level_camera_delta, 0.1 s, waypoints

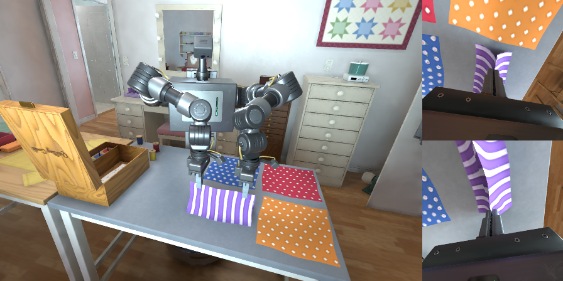R -27 492 655, 0 100 0, -28 0 -96, 2. L 141 493 608, 0 100 0, -28 0 -96, 2. Base. Camera 590, 1 42 91, 100 -3 0

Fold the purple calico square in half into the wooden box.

R500438502500502500498 L499439500499502500498 B500500500
